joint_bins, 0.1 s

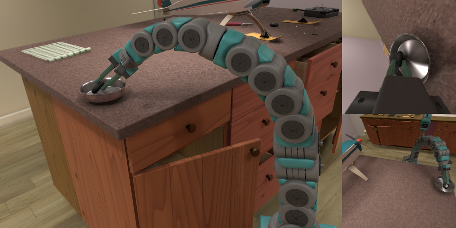R joints 11 3 -2 15 5 20 84, 681 -81 966, 78 -11 -62, -62 -1 -78, 17. Torso joints 208. Camera 226 734 1308, 24 -86 -46, -97 -24 -5

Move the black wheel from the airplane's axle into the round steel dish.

128 128 128 128 128 128 128 103 128
